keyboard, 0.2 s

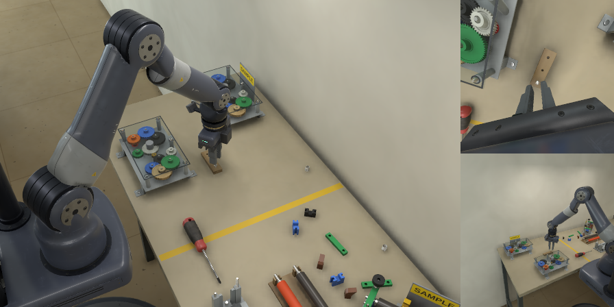R -48 1034 1051, -1 100 -1, 41 1 91, 18. Base. Camera 1907, 0 70 72, 100 1 0

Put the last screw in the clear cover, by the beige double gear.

> f12
